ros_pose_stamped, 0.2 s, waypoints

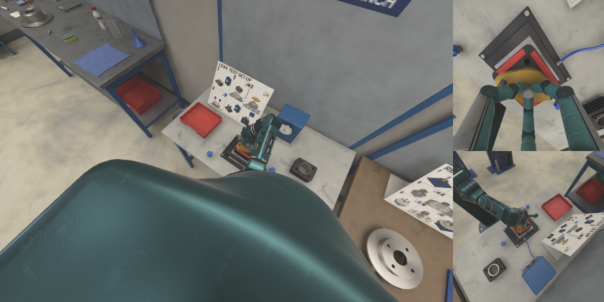R 482 140 148, 0 0 -100, 30 -95 0, 13, tips 0 -15 151, 12 7 150, -13 7 150. Base. Camera 82 33 903, 36 23 -90, 53 -85 0
pose: {position: {x: 0.4816, y: 0.1395, z: 0.1482}, orientation: {x: 0.988, y: 0.153, z: 0.001, w: 0.001}}
gripper: {position: 0.0128}
thumb: {thumb_x: 0.0000, thumb_y: -0.0153, thumb_z: 0.1508}
index: {index_x: 0.0124, index_y: 0.0071, index_z: 0.1505}
middle: {middle_x: -0.0126, middle_y: 0.0073, middle_z: 0.1500}
base: {forward: 0.0000, left: 0.0000, turn_left: 0.000}

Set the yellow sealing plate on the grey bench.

pose: {position: {x: 0.4816, y: 0.1396, z: 0.1607}, orientation: {x: 0.988, y: 0.153, z: 0.001, w: 0.001}}
gripper: {position: 0.0254}
thumb: {thumb_x: 0.0000, thumb_y: 0.0143, thumb_z: 0.1314}
index: {index_x: -0.0215, index_y: -0.0132, index_z: 0.1202}
middle: {middle_x: 0.0204, middle_y: -0.0122, middle_z: 0.1208}
base: {forward: 0.0001, left: 0.0000, turn_left: 0.000}
